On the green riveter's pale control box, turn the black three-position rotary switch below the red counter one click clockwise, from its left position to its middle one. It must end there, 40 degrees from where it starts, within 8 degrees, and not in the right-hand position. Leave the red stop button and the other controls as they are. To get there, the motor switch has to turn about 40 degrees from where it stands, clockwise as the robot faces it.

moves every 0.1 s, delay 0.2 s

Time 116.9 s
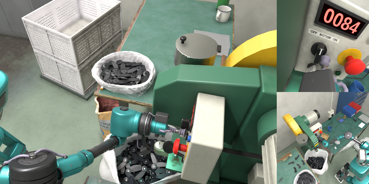C547 R533649350597500474479443421040e445629308

hold
R496500499
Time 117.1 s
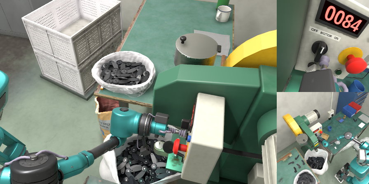C547 R533649350597500474479443421040e445629308

R489499499
R478498502
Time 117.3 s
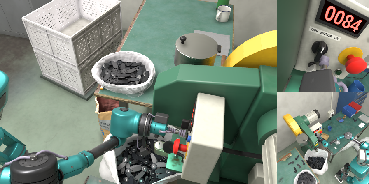C547 R533649350597500474479443421040e445629307

R468496505
R461494507e497489489
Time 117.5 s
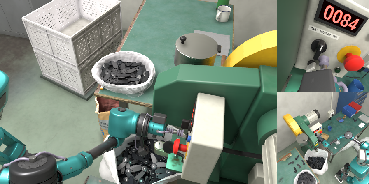C547 R529649350597500474479443421040e445628305

R460493508e497488492
R467494508e498493495
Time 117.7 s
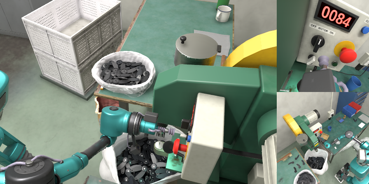C547 R521648351597500474479443421040e444626302

R476496506e499496498
R487498503
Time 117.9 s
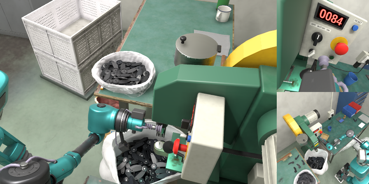C547 R513646353597500475479443421040e444624301

hold
hold
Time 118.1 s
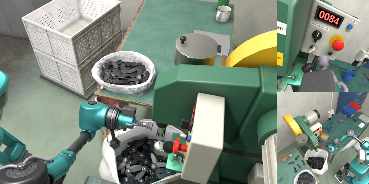C547 R508645354597500474479443421040e444623300

hold
hold
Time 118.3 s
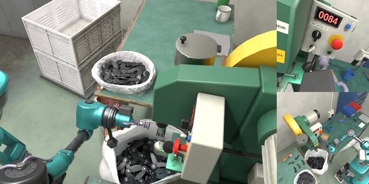C547 R508645354597500474479443421040e444623301

hold
hold
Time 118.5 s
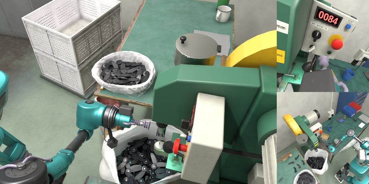C547 R508645354597500474479443421040e444623301

hold
hold
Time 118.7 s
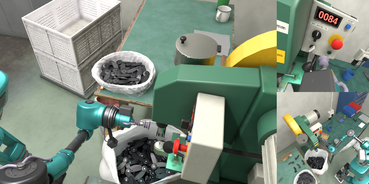C547 R508645354597500474479443421040e444623301

hold
hold
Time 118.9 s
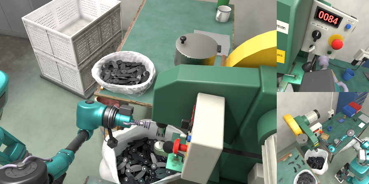C547 R508645354597500474479443421040e444623301

done
